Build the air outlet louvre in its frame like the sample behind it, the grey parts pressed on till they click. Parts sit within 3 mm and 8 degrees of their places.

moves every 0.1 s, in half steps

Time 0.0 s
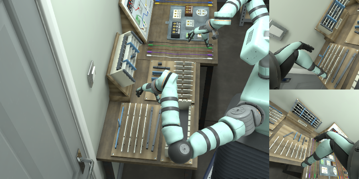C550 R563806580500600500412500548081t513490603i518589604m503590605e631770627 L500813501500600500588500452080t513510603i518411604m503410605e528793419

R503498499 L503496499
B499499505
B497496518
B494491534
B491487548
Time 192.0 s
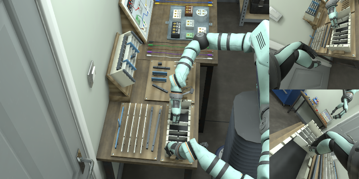C550 R531863503490598482488481403000t513536604i518544606m504545605e571818597 L524833438500600500567500426017t513476605i518446605m504445605e599801380

hold
hold
hold
R503496504
hold
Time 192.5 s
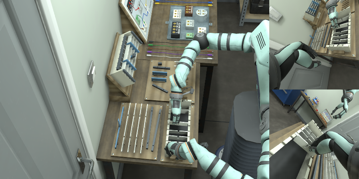C550 R531864503490598482488481403000t513536604i518544606m504545605e571818597 L524833438500600500567500426017t513476605i518446605m504445605e599801380

hold
R504498502
hold
hold
hold
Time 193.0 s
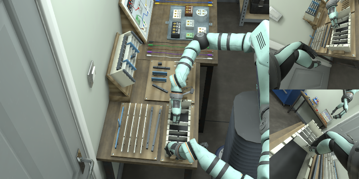C550 R531864503490598482488481403000t513536604i518544606m504545605e571819597 L524833438500600500567500426017t513476605i518446605m504445605e598801380

hold
hold
hold
hold
hold
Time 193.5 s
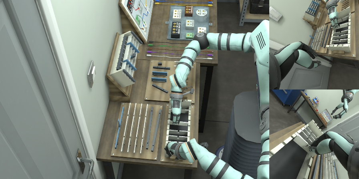C550 R531864503490598482488481403000t513536604i518544606m504545605e571819597 L524833438500600500567500426017t513476605i518446605m504445605e598801380

hold
hold
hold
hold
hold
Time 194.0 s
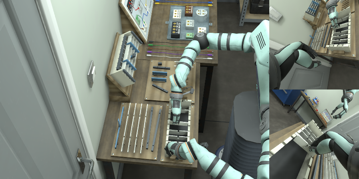C550 R531864503490598482488481403000t513536604i518544606m504545605e571819597 L524833438500600500567500426017t513476605i518446605m504445605e598801380

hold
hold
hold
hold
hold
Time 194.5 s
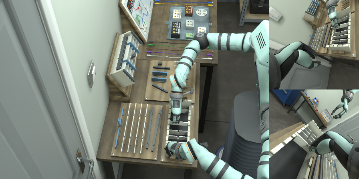C550 R531864503490598482488481403000t513536604i518544606m504545605e571819597 L524833438500600500567500426017t513476605i518446605m504445605e598801380

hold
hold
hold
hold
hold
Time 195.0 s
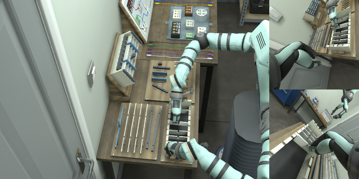C550 R531864503490598482488481403000t513536604i518544606m504545605e571819597 L524833438500600500567500426017t513476605i518446605m504445605e598801380

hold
Rt508538473i496470480
hold
hold
hold
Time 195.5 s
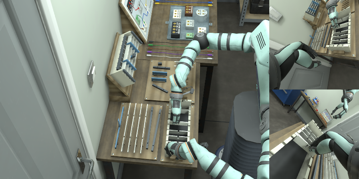C550 R531864503490598482488481403000t513536604i518544606m504545605e571819597 L524833438500600500567500426017t513476605i518446605m504445605e598801380

hold
hold
hold
hold
hold
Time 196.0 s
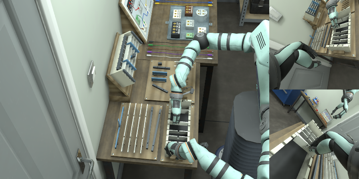C550 R531864503490598482488481403000t513536604i518544606m504545605e571819597 L524833438500600500567500426017t513476605i518446605m504445605e598801380

hold
hold
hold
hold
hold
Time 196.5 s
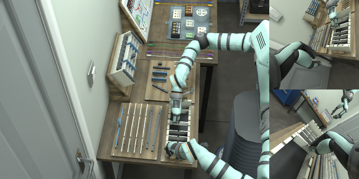C550 R531864503490598482488481403000t513536604i518544606m504545605e571819597 L524833438500600500567500426017t513476605i518446605m504445605e598801380

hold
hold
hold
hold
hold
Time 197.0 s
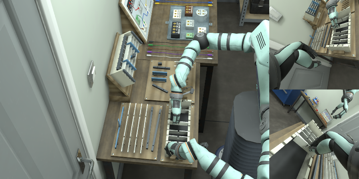C550 R531864503490598482488481403000t513536604i518544606m504545605e571819597 L524833438500600500567500426017t513476605i518446605m504445605e599801380

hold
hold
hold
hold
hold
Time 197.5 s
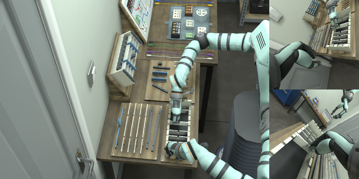C550 R531864503490598482488481403000t513536604i518544606m504545605e571819597 L524833438500600500567500426017t513476605i518446605m504445605e598801380

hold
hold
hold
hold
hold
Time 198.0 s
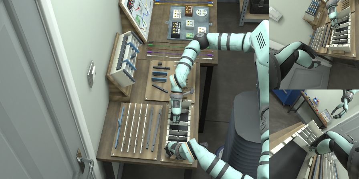C550 R531864503490598482488481403000t513536604i518544606m504545605e571819597 L524833438500600500567500426017t513476605i518446605m504445605e598801380

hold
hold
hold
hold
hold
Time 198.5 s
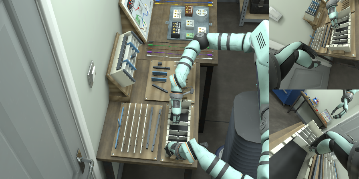C550 R531864503490598482488481403000t513536604i518544606m504545605e571819597 L524833438500600500567500426017t513476605i518446605m504445605e598801380

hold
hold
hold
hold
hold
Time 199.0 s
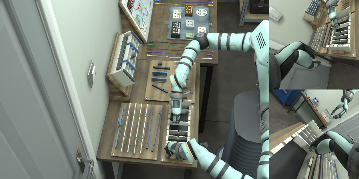C550 R531864503490598482488481403000t513536604i518544606m504545605e571819597 L524833438500600500567500426017t513476605i518446605m504445605e598801380

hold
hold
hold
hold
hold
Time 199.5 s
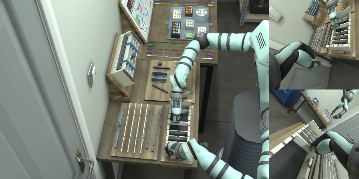C550 R531864503490598482488481403000t513536604i518544606m504545605e571819597 L524833438500600500567500426017t513476605i518446605m504445605e598801380

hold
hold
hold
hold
R504498502496504500500
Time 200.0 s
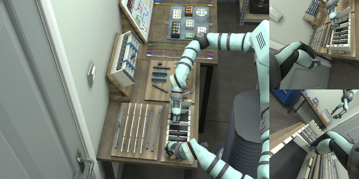C550 R531864503490598482488481403000t513536604i518544606m504545605e571819597 L524833438500600500567500426017t513476605i518446605m504445605e599801380

R505500503493508501500
R503502504496506500500
R503504504
R504504500
R506504501
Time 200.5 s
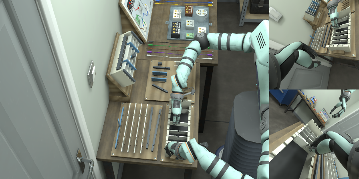C550 R531865503490597479484478404000t513536604i518544606m504545605e572820599 L524833438500600500567500426017t513476605i518446605m504445605e599801380

R504508502500500496500
R501510503498500490500
R499516502498502490500
R500520500498500495500
R502516501499500497500
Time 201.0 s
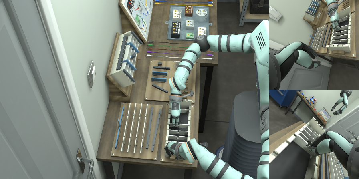C550 R531870503496597478482478404000t513536604i518544606m504545605e573824597 L524833438500600500567500426017t513476605i518446605m504445605e598801380

R501512503
hold
hold
Rt507538474i496470481m501482489
hold
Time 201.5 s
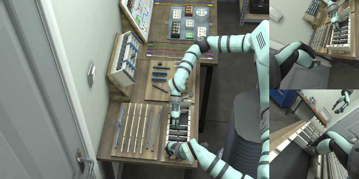C550 R531872503496598478482478404000t513536604i518544606m504545605e573825597 L524833438500600500567500426017t513476605i518446605m504445605e599801380

hold
Rm502483489
hold
R504498502
hold
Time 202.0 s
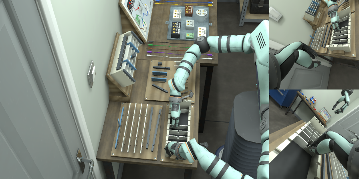C550 R531872503496598478482478404000t512536604i518544606m503545605e573825597 L524833438500600500567500426017t513476605i518446605m504445605e598801380

hold
hold
hold
hold
hold
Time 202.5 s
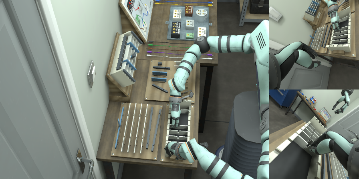C550 R531872503496598478482478404000t512536604i518544606m503545605e573825597 L524833437500600500567500426017t513476605i518446605m504445605e598801380

hold
hold
hold
hold
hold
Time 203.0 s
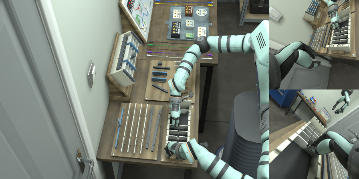C550 R531872503496598478482478404000t512536604i518544606m503545605e573825597 L524833438500600500567500426017t513476605i518446605m504445605e598801380

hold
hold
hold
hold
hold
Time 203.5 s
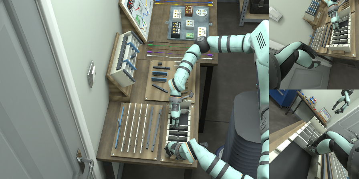C550 R531872503496598478482478404000t512536604i518544606m503545605e573825597 L524833438500600500567500426017t513476605i518446605m504445605e598801380

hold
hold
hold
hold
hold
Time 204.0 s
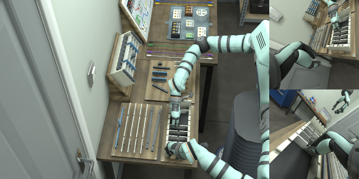C550 R531872503496598478482478404000t512536604i518544606m503545605e573825597 L524833438500600500567500426017t513476605i518446605m504445605e598801380

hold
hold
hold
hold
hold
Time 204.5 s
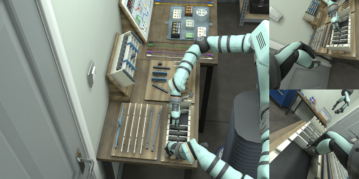C550 R531872503496598478482478404000t512536604i518544606m503545605e573825597 L524833438500600500567500426017t513476605i518446605m504445605e598801380

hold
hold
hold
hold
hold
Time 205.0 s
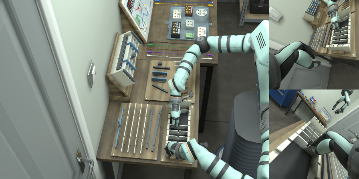C550 R531872503496598478482478404000t512536604i518544606m503545605e573825597 L524833438500600500567500426017t513476605i518446605m504445605e598801380

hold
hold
Rt507537475i496470480
hold
hold
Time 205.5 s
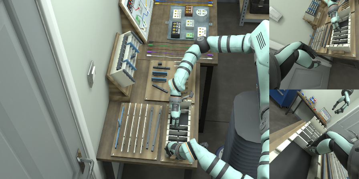C550 R531872503496598478482478404000t512536604i518544606m503545605e573825597 L524833437500600500567500426017t513476605i518446605m504445605e598801380

hold
hold
hold
hold
hold
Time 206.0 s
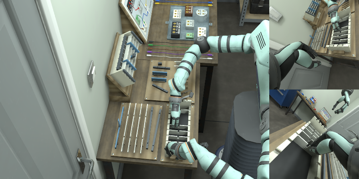C550 R531872503496598478482478404000t512536604i518544606m503545605e573825597 L524833438500600500567500426017t513476605i518446605m504445605e598801380

hold
hold
hold
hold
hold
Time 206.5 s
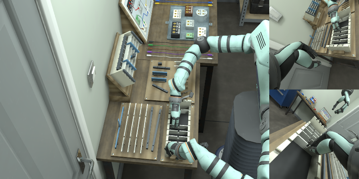C550 R531872503496598478482478404000t512536604i518544606m503545605e573825597 L524833438500600500567500426017t513476605i518446605m504445605e598801380

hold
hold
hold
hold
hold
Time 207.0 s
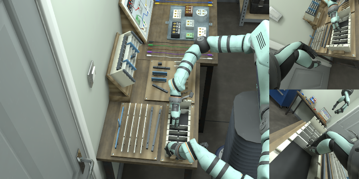C550 R531872503496598478482478404000t512536604i518544606m503545605e573825597 L524833438500600500567500426017t513476605i518446605m504445605e598801380

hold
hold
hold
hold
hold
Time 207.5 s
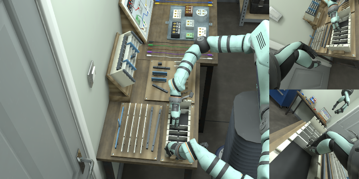C550 R531872503496598478482478404000t512536604i518544606m503545605e573825597 L524833438500600500567500426017t513476605i518446605m504445605e598801380

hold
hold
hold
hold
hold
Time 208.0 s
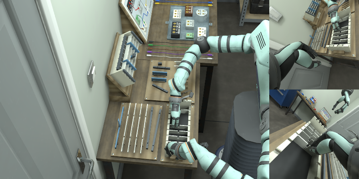C550 R531872503496598478482478404000t512536604i518544606m503545605e573825597 L524833438500600500567500426017t513476605i518446605m504445605e598801380

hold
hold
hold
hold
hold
